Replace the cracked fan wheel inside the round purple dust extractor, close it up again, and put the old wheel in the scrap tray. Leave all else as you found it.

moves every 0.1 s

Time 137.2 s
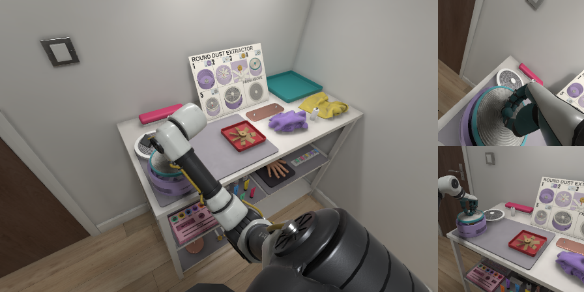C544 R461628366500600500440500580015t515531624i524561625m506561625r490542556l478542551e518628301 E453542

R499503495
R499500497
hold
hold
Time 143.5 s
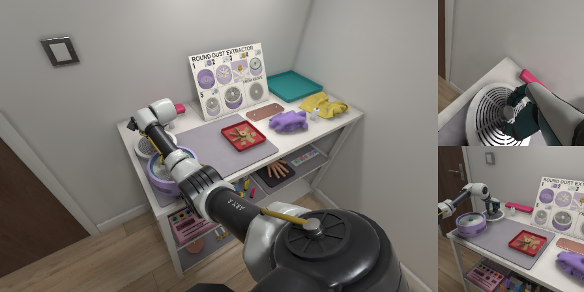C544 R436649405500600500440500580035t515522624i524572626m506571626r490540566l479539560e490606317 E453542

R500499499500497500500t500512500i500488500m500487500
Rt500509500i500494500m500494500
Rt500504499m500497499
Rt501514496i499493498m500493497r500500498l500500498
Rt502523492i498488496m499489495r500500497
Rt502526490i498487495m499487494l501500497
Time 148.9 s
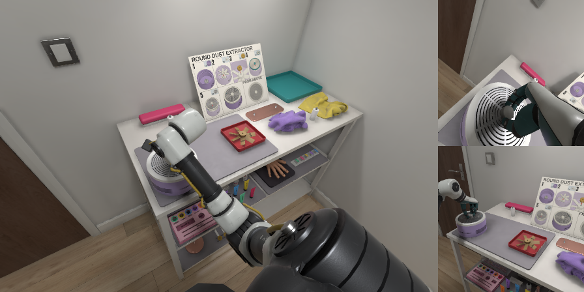C544 R461631367500600500440500580021t516528624i524564626m506563625r490543556l478542551e519629300 E453542

R499496498
hold
hold
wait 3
R500497498500501500500t501514496i499493498m500493497
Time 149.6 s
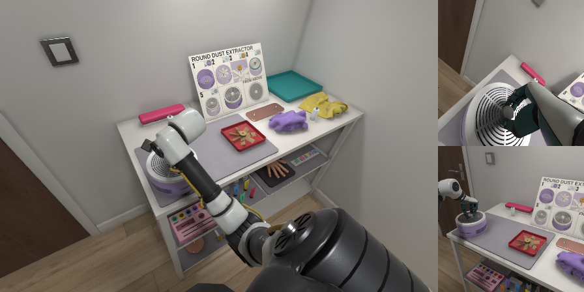C544 R461631366500600500440500580021t515528624i524564626m506563626r490543556l478542551e519629299 E453542

R500496498500502500500t501500500i500499500m500499500
R500494498500502500500t500498500i500502500m500502500
R500490498t500496500i500504500m500504500
R500483498t500491499i500511499m500511499r500499502l500499501
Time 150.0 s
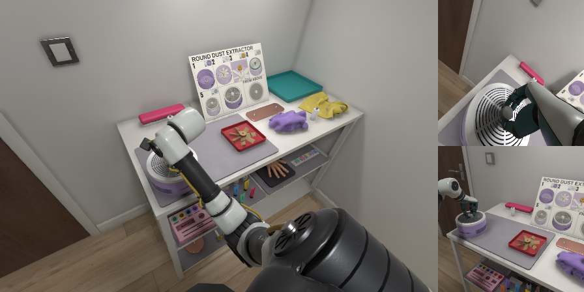C544 R461630366500600500442500581027t516525625i525567626m506566626r490543556l478542551e518629299 E453542

R503476499500499500500t500492500i499510499m500511499r500496503l501497503
R510468501t500496500i499506499m500507499r500498506l500499504
R518462503500499500500t500497500i499504500m500505500r500499504l501498504
R524466504500499500500t500486500i500514500m500514500r500500503l501499506
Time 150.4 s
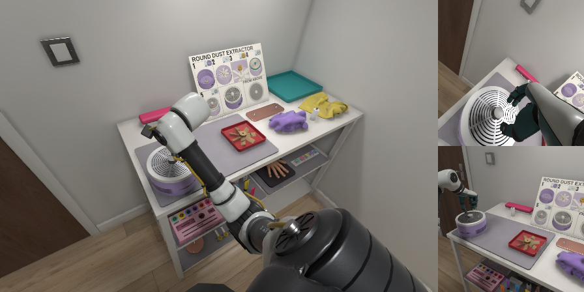C544 R465619367500600500441500581043t515518624i524576625m506576625r490540561l478540554e521625307 E453542

R526475503r500501504
R521488502500499500500i500510500
R514496500r500500503
hold
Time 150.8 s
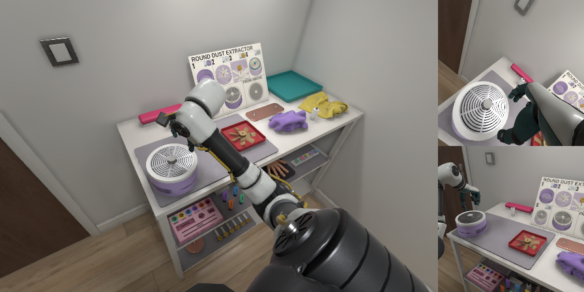C544 R473613368500600500440500580070t515504624i524589625m506589625r490541565l479539559e537617315 E453542

R501499499
Rr500500501
hold
hold
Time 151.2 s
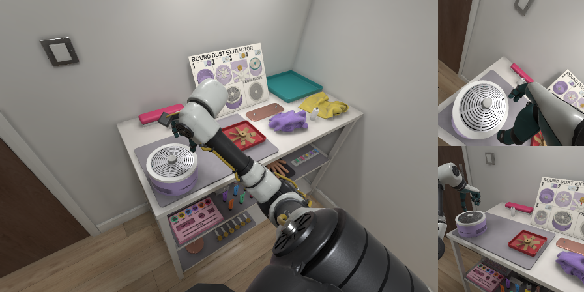C544 R473613368500600500440500580071t515504624i524589625m506589625r490540566l479539559e539617315 E453542

hold
hold
hold
hold
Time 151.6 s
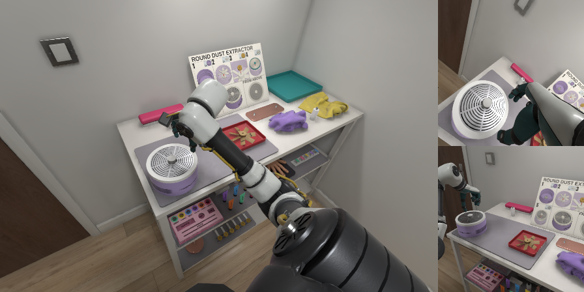C544 R473613368500600500440500580071t515504624i524589625m506589625r490540566l479539559e539617315 E453542

hold
hold
hold
hold
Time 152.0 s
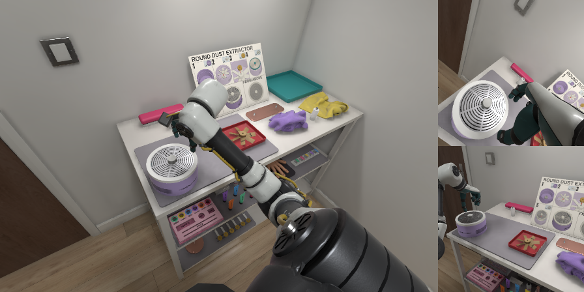C544 R473613368500600500440500580071t515504624i524589625m506589625r490540566l479539559e539617315 E453542

done
